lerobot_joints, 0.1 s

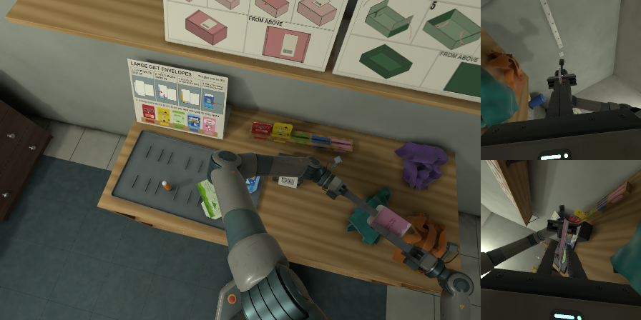R joints 32 15 -48 90 -70 59 -2, 498 157 219, -23 97 -10, 33 -2 -94, 26. L joints 21 58 -50 96 -10 51 131, 520 201 225, 23 -97 11, -34 2 94, 0. Torso joints 820. Base. Camera 57 342 1131, 21 28 -93, 81 -58 1
{"right_j1.pos": 32.5, "right_j2.pos": 15.1, "right_j3.pos": -48.5, "right_j4.pos": 89.6, "right_j5.pos": -70.0, "right_j6.pos": 58.5, "right_j7.pos": -2.4, "right_grip.pos": 21, "left_j1.pos": 20.6, "left_j2.pos": 57.8, "left_j3.pos": -50.0, "left_j4.pos": 95.7, "left_j5.pos": -9.6, "left_j6.pos": 51.4, "left_j7.pos": 130.6, "left_grip.pos": 0, "t1.pos": 820.0, "forward.pos": 0.0, "left.pos": 0.0, "turn_left.pos": 0.0}

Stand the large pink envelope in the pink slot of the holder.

{"right_j1.pos": 32.4, "right_j2.pos": 18.7, "right_j3.pos": -46.3, "right_j4.pos": 90.2, "right_j5.pos": -66.9, "right_j6.pos": 61.3, "right_j7.pos": -3.7, "right_grip.pos": 21, "left_j1.pos": 20.7, "left_j2.pos": 57.7, "left_j3.pos": -50.1, "left_j4.pos": 95.8, "left_j5.pos": -9.7, "left_j6.pos": 51.3, "left_j7.pos": 130.6, "left_grip.pos": 0, "t1.pos": 820.1, "forward.pos": -0.1, "left.pos": 0.1, "turn_left.pos": 0.0}
